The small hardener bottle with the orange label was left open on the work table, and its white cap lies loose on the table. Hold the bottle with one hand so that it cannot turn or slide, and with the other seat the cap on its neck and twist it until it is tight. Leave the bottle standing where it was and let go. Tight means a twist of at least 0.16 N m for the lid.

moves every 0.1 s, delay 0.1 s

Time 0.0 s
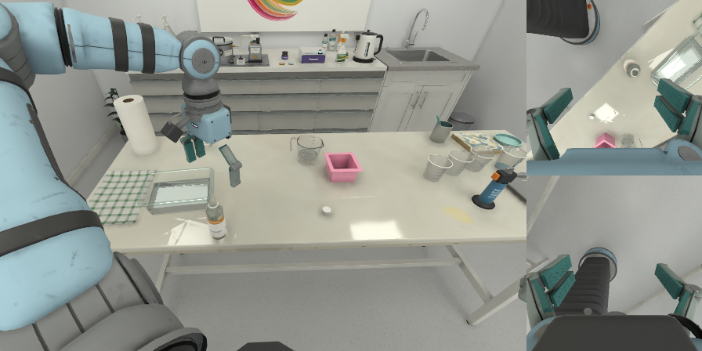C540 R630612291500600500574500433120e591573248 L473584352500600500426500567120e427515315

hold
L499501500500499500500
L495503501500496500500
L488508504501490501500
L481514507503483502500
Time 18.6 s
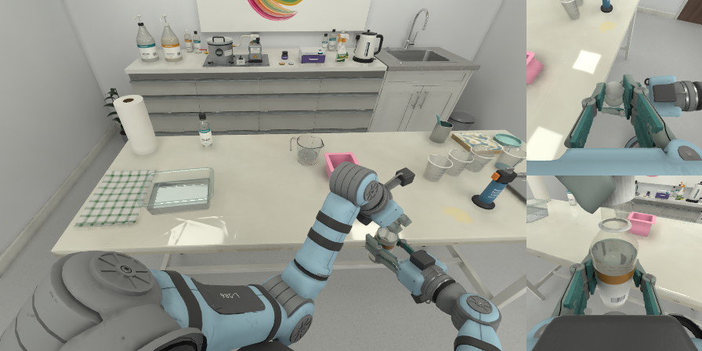C540 R577637346467528590593493537049e566605244 L574610342564572528538502408028e508608292

L502501500496499509500
L501500500
L500500500500500501500
hold
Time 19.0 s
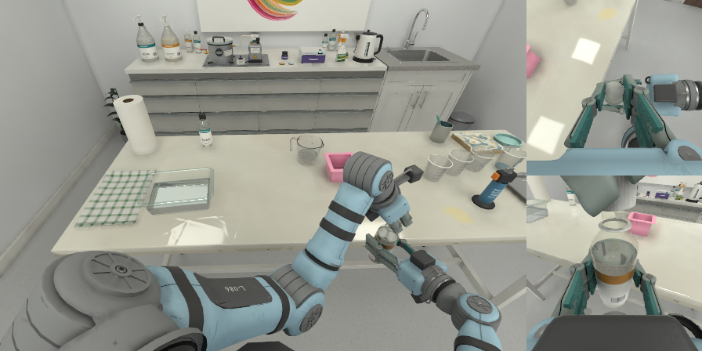C540 R577637346467528590593493537049e566605244 L575610342556579525539501408028e512604294

hold
L499499499
hold
L501502500499500503500
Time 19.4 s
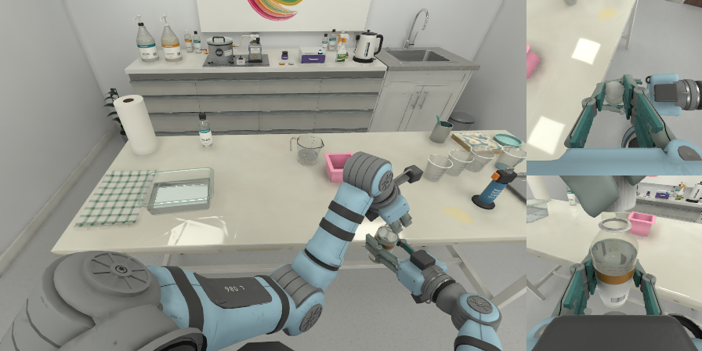C540 R577637346467528590593493537049e566605244 L575610342557579525539502408028e512604294

L502507501497500507500
L502506501498500506514
L501502500499500502500
R500498499501500499500
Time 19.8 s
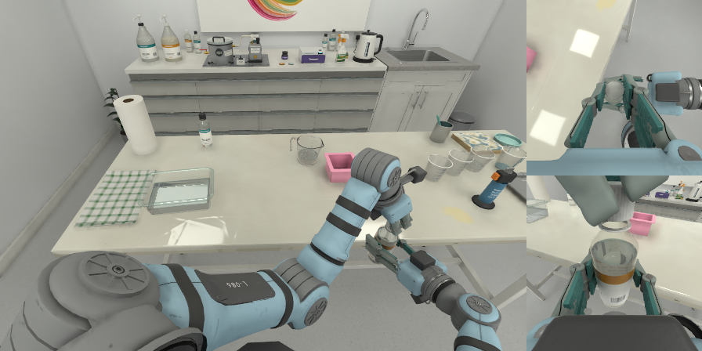C540 R577637346467528590593494536049e566605244 L576612343551583523539502408028e514601295

L499500499
L499500499500500503500
R500499500 L501500500498501508500
L502501501496502513500
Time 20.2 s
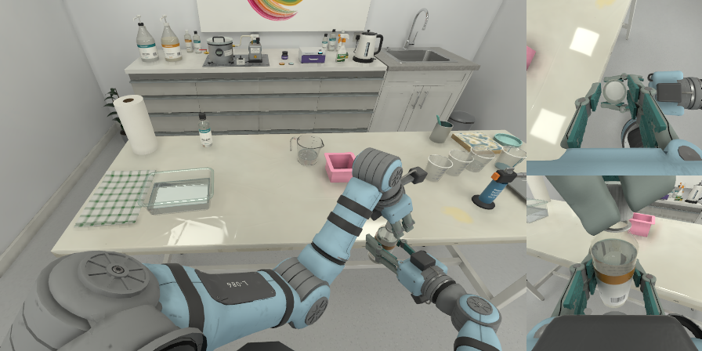C540 R577637346467528590593493536049e566605244 L576612343549584522539502408042e514601296

L502501500495503517500
L501500500494503519500
L501499499493503519500
L500499499494503517500
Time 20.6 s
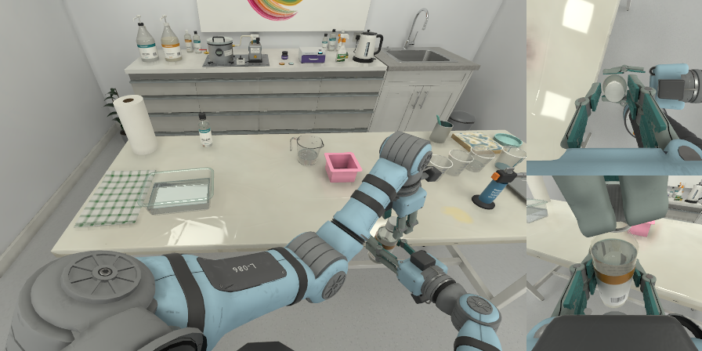C540 R577637346467528590593493536049e566605244 L577613343527595513534503406042e521588301

L499499499495503514500
L499499499497502509460
L500498499499501503460
L500498500500500500460
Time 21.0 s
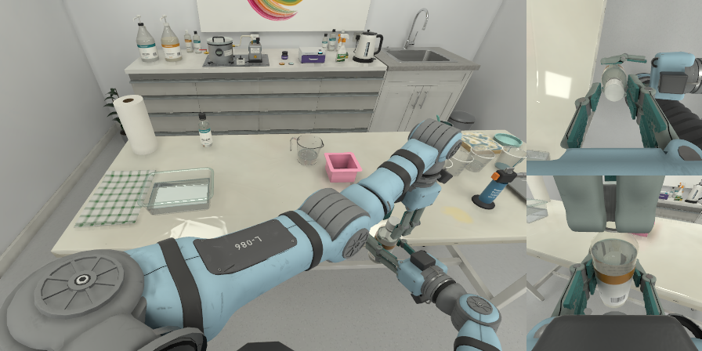C540 R577637346467528590593493536049e566605244 L576614343506600504530502405041e525570306

hold
L500500500
hold
hold
L500501500
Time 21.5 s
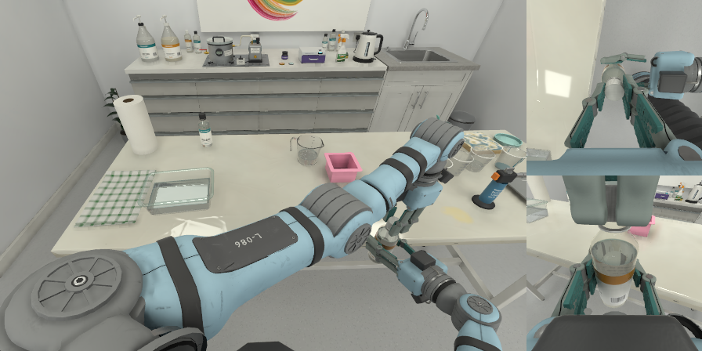C540 R577637346467528590593493536049e566605244 L576614343505600504530502405027e525569307

L500502500501512500500
L500502500502533501500
L500501500503547501500
L500501500503551502500
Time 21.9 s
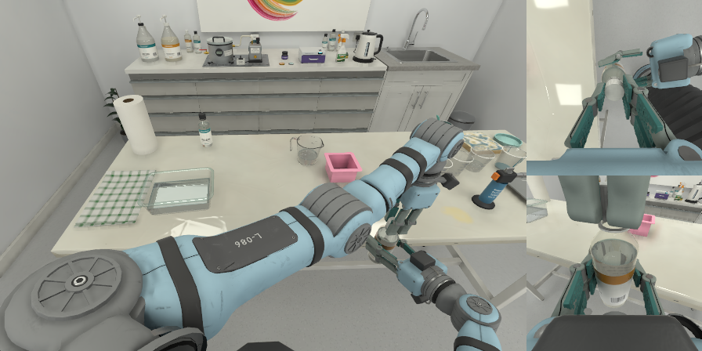C540 R577637346467528590593493536049e566605244 L576614343505600504507503400027e525569307

L500501500503552502500
L500501500503553501500
L500501499503552501500
L500501499503552502500
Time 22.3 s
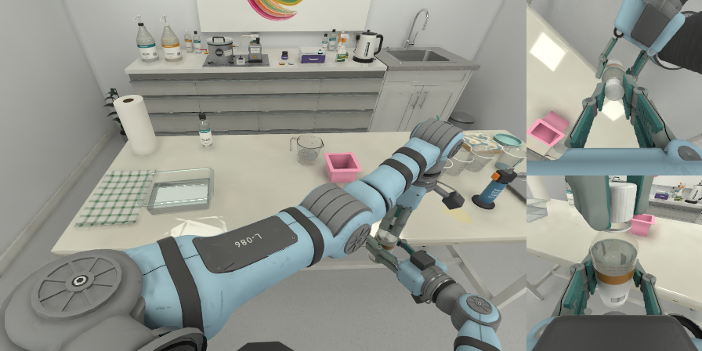C540 R577637346467528590593492536049e566605244 L576614343506600504428507431027e525569307

L500501499503553502500
L500501499502551502500
L500501499502551502500
L500501499502553502500
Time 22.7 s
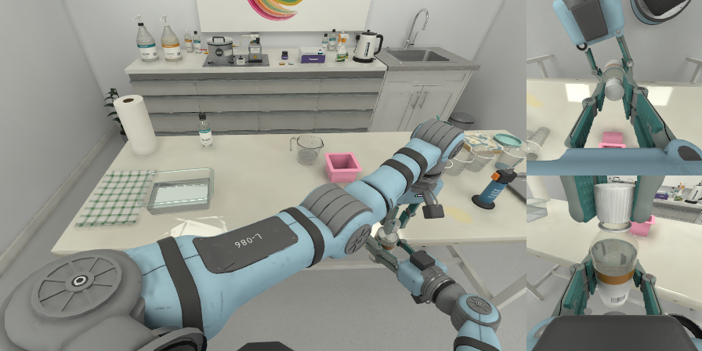C540 R577637346467528590593492536049e566605244 L577614343505600505400505504027e525569306

L500500499502551502500
L499500499502552502500
L499500499502552502500
L499500499502552502500
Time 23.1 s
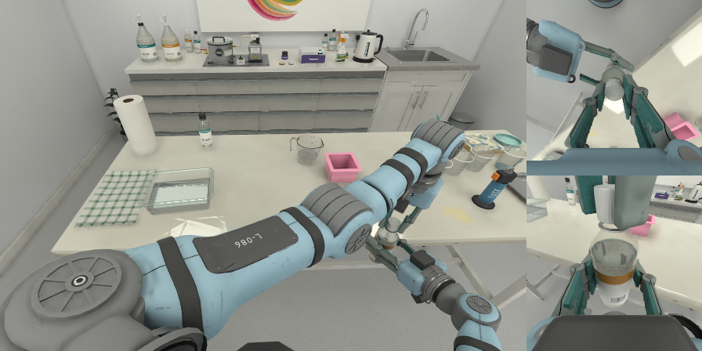C540 R577637346467529590593492536049e566605244 L577614343505600505433500575027e525569306

L499500499502551502500
L499500499502551502500
L499500499502551502500
L499500499502551502500
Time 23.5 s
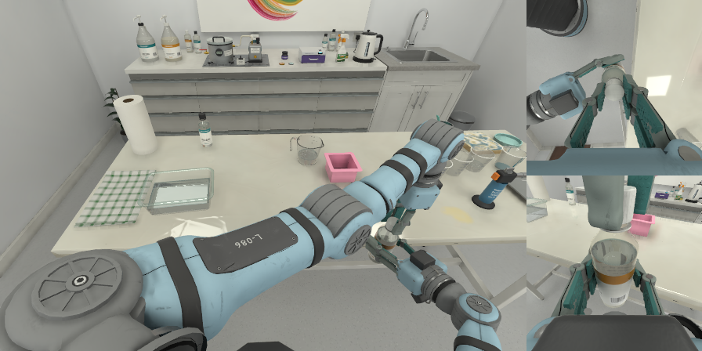C540 R577637346467529590593493536049e566605244 L577614343506600505496496600027e525569306

L499500499502551502500
L499500500503551502500
L499500500503552502500
L499499500503551502500
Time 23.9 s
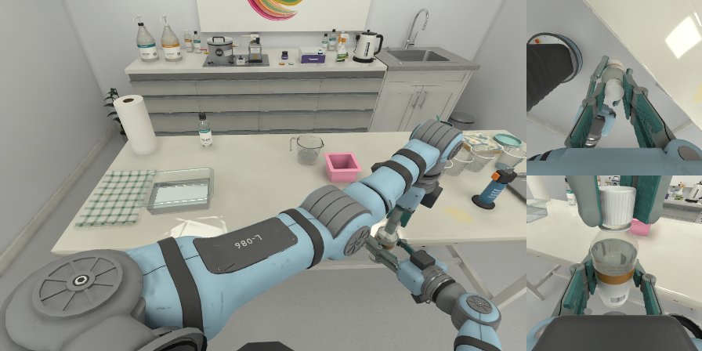C540 R577637346467528590593493536049e566605244 L577614343506600504575493566027e525570306

L499499500502540502500
L499499499501518501500
hold
hold
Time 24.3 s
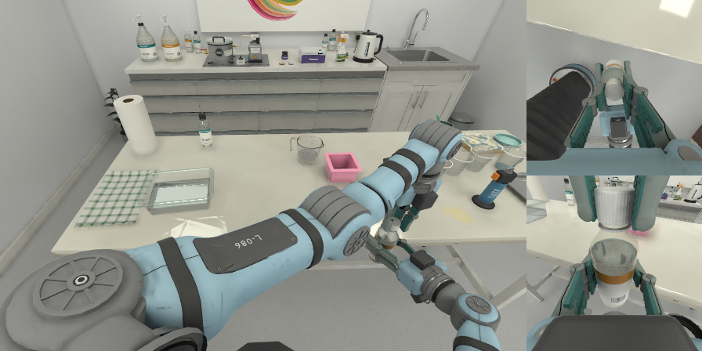C540 R577637346468528590593493536049e566605244 L577614343506600504596493526027e525570306

hold
R499499499500499500536 L500499500
hold
hold
hold
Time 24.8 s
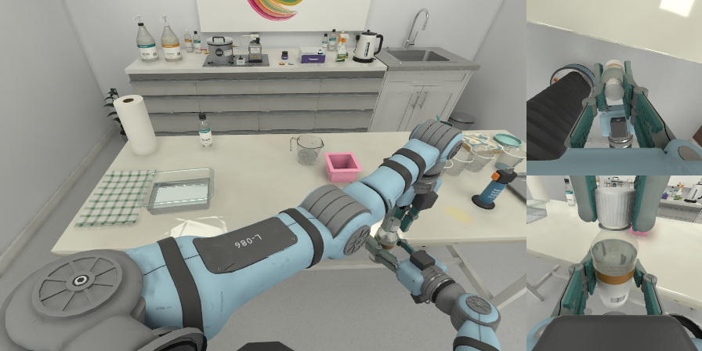C540 R577637346467528590593493536057e565605244 L577614343506600504596493526027e525570306

hold
hold
R501499496 L497498504500499500500
R503497490 L493497513500496499500
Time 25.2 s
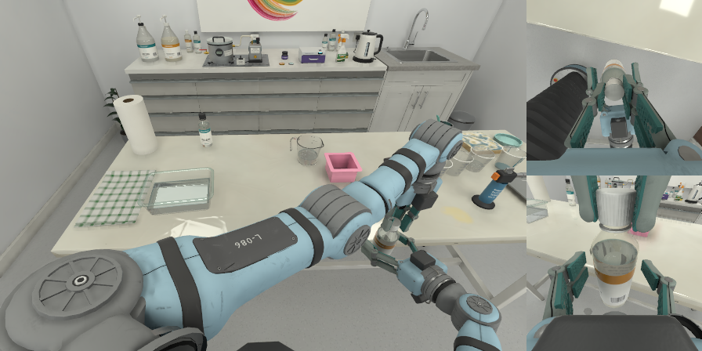C540 R577637346467528590593493536085e566605244 L577614343506600504596493526027e525570306

R506494483 L485494523500492498500
R508493475 L474491533500489499500
R510492471 L466491536500488500500
R512491469 L460491536499488501500
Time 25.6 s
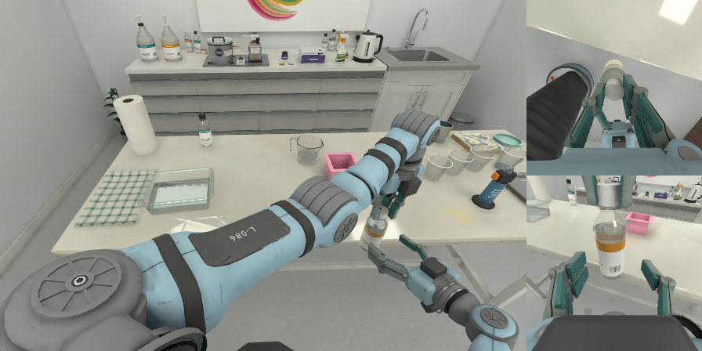C540 R580635339467529590593493536085e564611238 L570612353507600504593492536027e521569312

R512492472 L458493534498488502500
R510494479 L455497533498488502500
R506497489 L455500530499488502500
R502498495 L454502530500488501500
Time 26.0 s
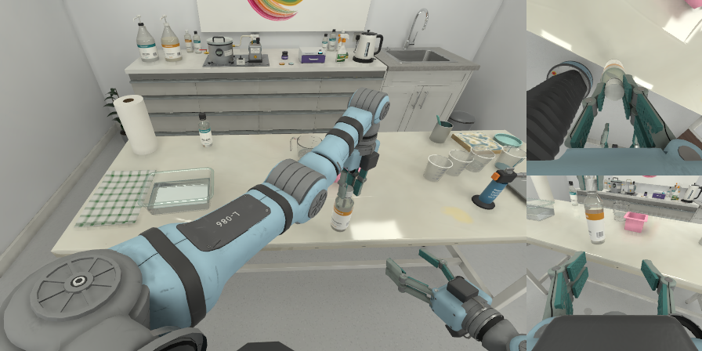C540 R585632327467529590593493536085e565616229 L552610368505600502585494552027e511569322

L452503529500489501500
L451502527500489501500
L450501525500489501500
L451501523500489501500
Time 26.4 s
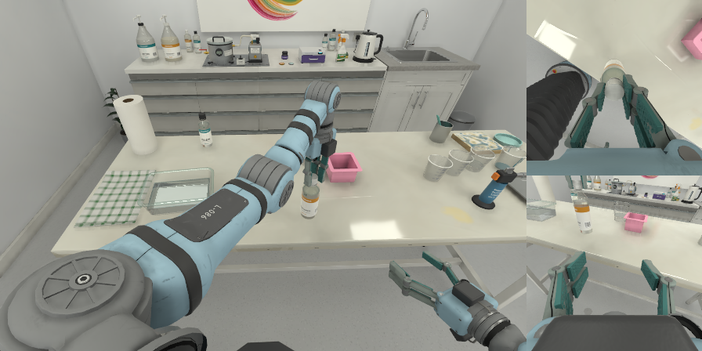C540 R586631326467528590593493536085e566617228 L530611380505600502574495567027e498572330

R500500499 L451501520501489500500
L450501518501489498500
L448501516502489497500
L447502513503489497500
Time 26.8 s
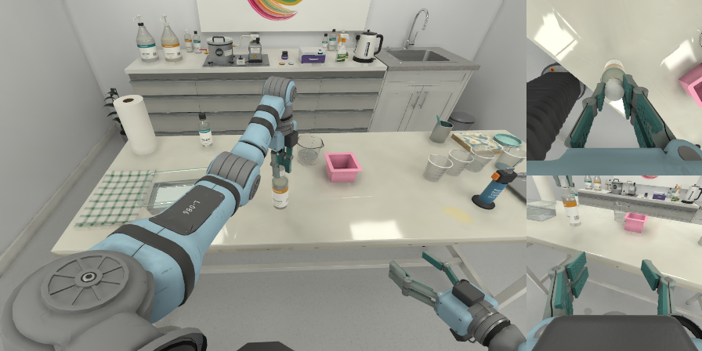C540 R586631326467528590593493536085e566617228 L508612390506600504562493578027e483575335

L448502506503488496500
L449502498502488495500
L454500486501490495500
L463499474498492497500
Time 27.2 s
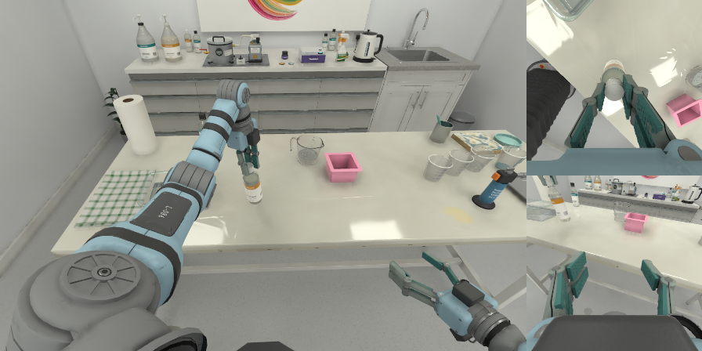C540 R586631326467528590593493537085e566616228 L488613393511599510548486587027e461582335

L470499462495493500500
L474499454492493503500
L476501455490491506500
L478505464490489507500
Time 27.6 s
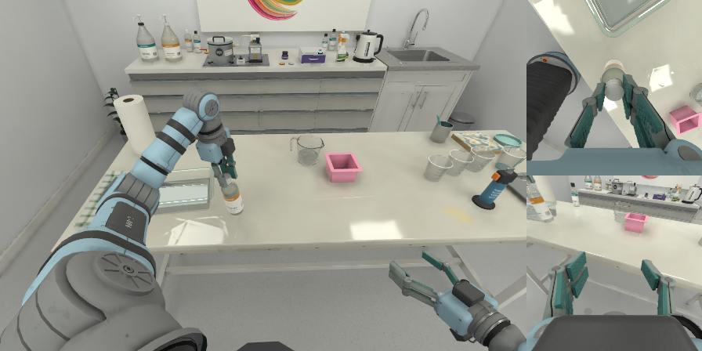C540 R586631326467528590593493537085e566616228 L471613377511599510535487593027e435582327

L483508477492490507500
L491512490495492504500
L498514497498495502500
L501512499
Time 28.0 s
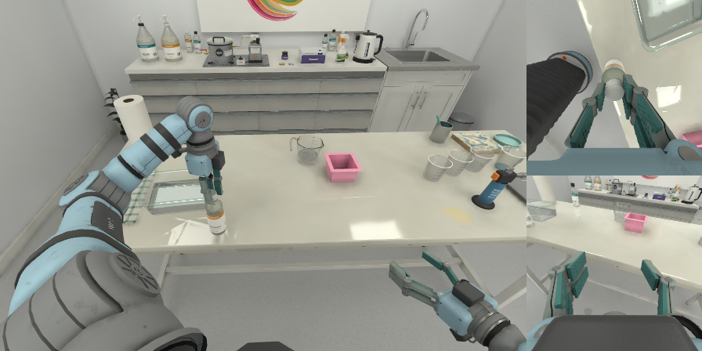C540 R586631326467528590593493537085e566617228 L464616367501600501523499597027e426579324

L501508499
hold
hold
hold
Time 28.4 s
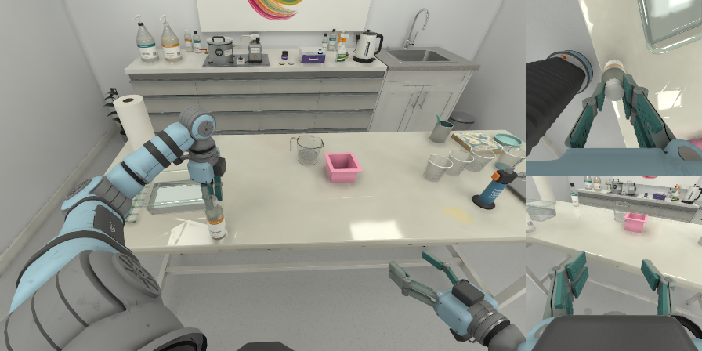C540 R586631326467528590593493536085e566617228 L464621366500600500520500598027e426581323

L500499500
hold
hold
R501500500 L500499501
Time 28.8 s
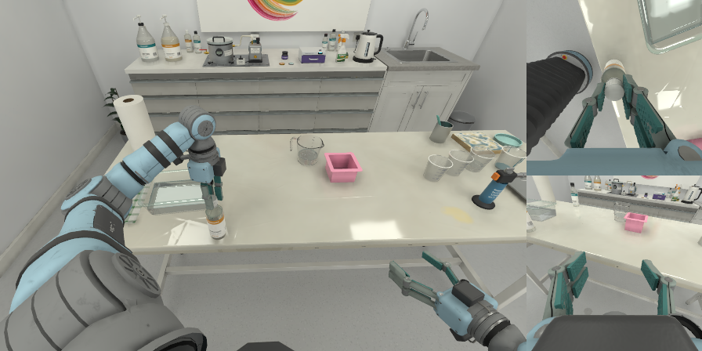C540 R586631326467528590593493536085e566617228 L464621366500600500520500598027e426581323

hold
hold
R500500499
hold
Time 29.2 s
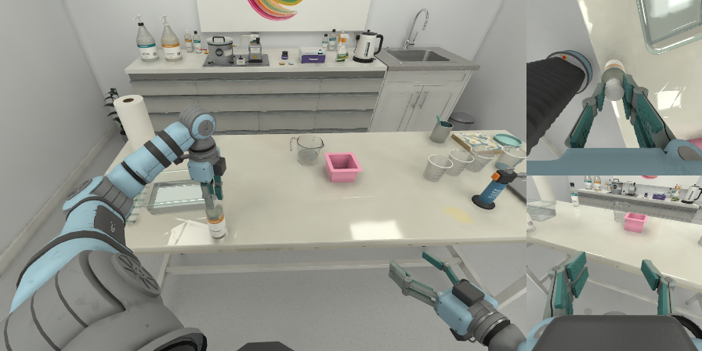C540 R586631326467528590593493536085e566616228 L464621367500600500520500598027e427581323

L500500499500500500533
hold
hold
hold
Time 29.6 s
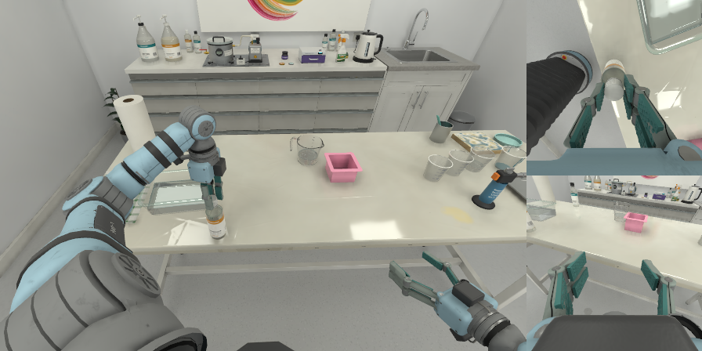C540 R586631326467528590593493536085e566616228 L464621367500600500520500598036e427581323

hold
hold
L500498500
L501492499
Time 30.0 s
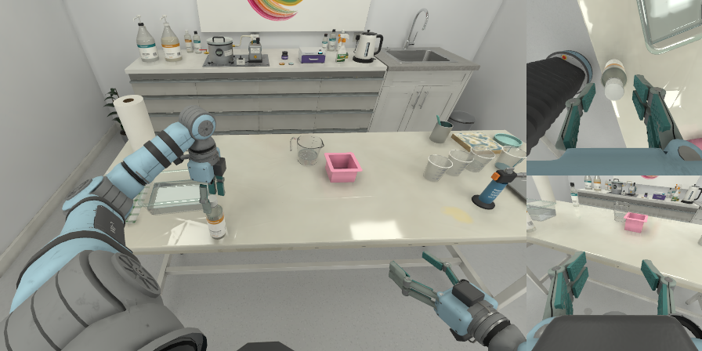C540 R586631326467528590593493536085e566616228 L464621367500600500520500598060e427581323

L502485498500500499500
L505476493500500497500
L509469487501500495500
L514471481501500494500
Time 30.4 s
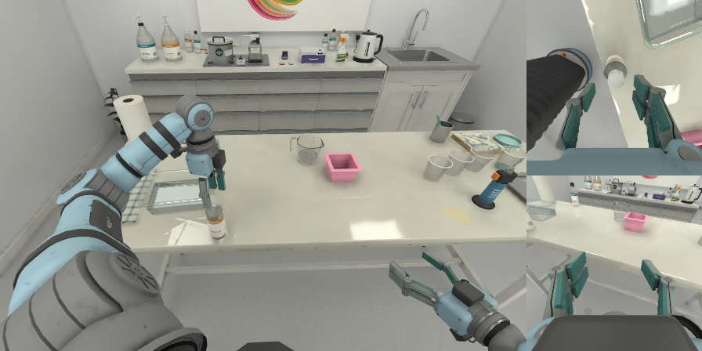C540 R586631326467528590593493536085e566616228 L466613365503600501520498598060e426578324

L518478477500500494500
L517486479
L512493484
L507497492
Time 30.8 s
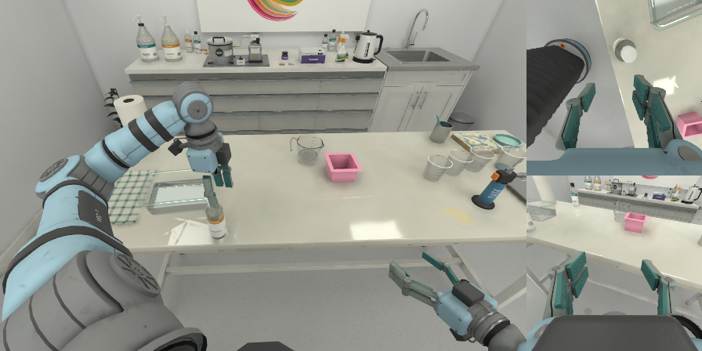C540 R586631326467528590593493536085e566616228 L473604357509600503520495598060e422570324

hold
L500500500499500499500
hold
hold
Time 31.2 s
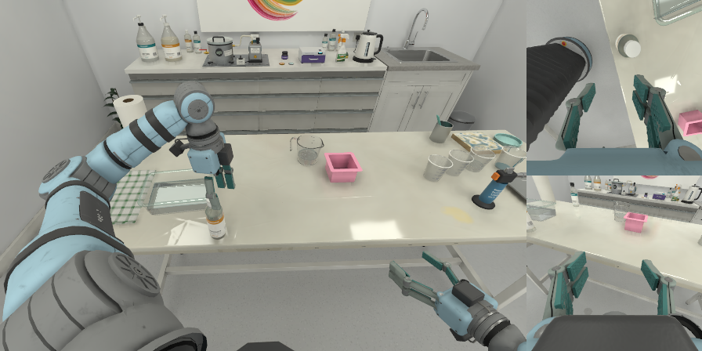C540 R586631326467528590593493536085e566616228 L474604355509600502520496598060e422571324

L500500499
hold
hold
hold
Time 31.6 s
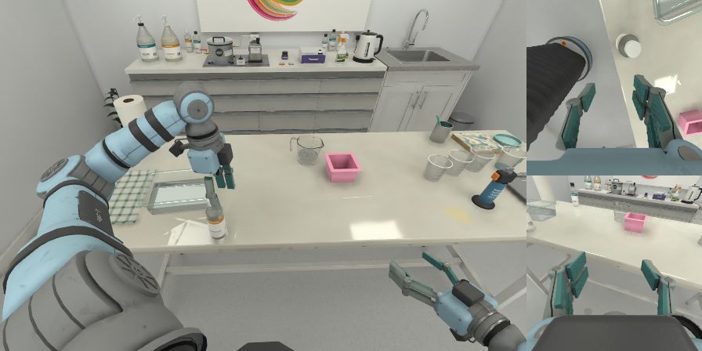C540 R586631326467528590593493536085e566616228 L474604355510600502520496598060e422570324

hold
hold
hold
hold
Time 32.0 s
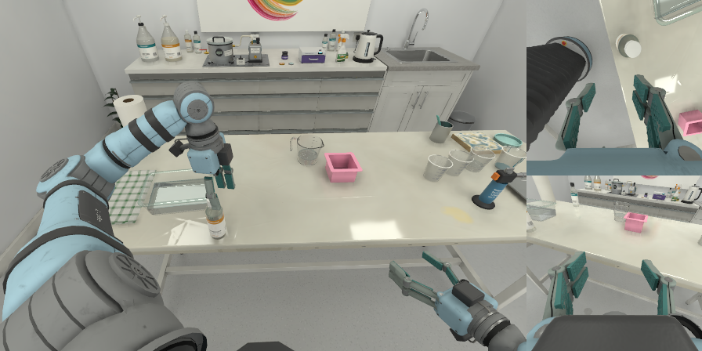C540 R586631326467528590593493536085e566616228 L474604355510600502520496598060e422570324

hold
hold
hold
hold
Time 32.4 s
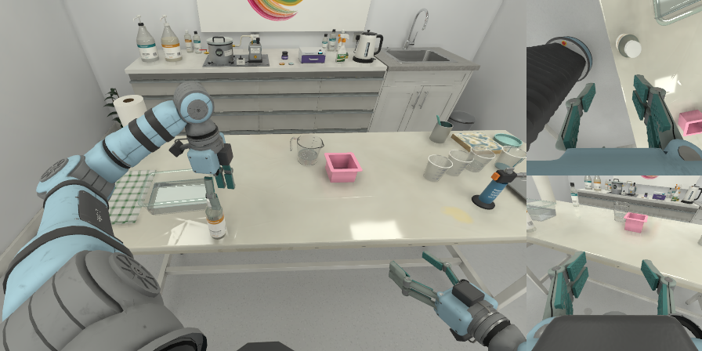C540 R586631326467528590593493536085e566616228 L474604355510600502520496598060e422570324

done
